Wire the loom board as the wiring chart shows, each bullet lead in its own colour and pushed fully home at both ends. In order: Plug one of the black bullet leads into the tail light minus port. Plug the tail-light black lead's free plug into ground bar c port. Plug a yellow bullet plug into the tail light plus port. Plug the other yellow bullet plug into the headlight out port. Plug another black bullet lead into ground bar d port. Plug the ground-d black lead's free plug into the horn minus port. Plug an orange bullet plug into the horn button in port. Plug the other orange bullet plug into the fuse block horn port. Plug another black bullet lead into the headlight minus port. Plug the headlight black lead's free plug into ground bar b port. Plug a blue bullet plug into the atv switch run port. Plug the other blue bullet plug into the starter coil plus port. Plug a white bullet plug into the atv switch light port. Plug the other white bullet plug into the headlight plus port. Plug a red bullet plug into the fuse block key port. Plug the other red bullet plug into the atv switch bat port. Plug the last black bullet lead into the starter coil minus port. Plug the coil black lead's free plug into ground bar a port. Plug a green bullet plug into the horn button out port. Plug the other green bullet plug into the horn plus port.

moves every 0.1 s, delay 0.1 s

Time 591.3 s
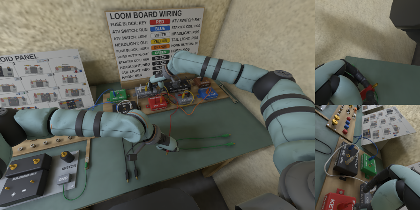C548 R505604365498600503403498526013t513522604i513557605m505536562e589557319 L518618300511598519402507518000t515471590i516453591m506462553e420564287 E484543

R514480470484502510500 L495485516514509496500
R516482463484502510500 L495487515514509497500
R517485457484502509500e529494483 L495488515514509497500
R517488453484502509500 L495489514514509496500
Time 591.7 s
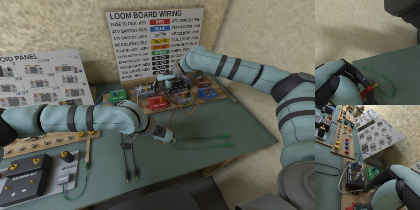C548 R511596351484597481405490531013t513522604i513557605m505536562e599555314 L516612308520591536406507533000t515471590i516453591m506462553e416562286 E484543

R516490453484502510500 L495491512514509496500
R514494455483502510500 L495494510514509496500
R511499457483501509500 L496496508514509496500
R506505462486501508500 L497498506514509496500
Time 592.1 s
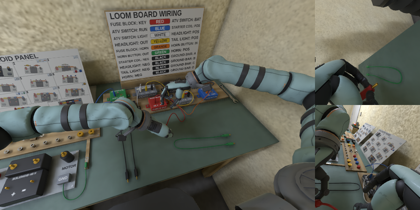C548 R517592331469586460408485537013t513522604i513557605m505536562e612553304 L514608314531580551412504547000t515471590i516453591m506462553e412564284 E484543

R502509469489501506500 L497500503513508497500
R500506481494501503500 L498500500508505498500
R499501493498500501500 L499499499
hold
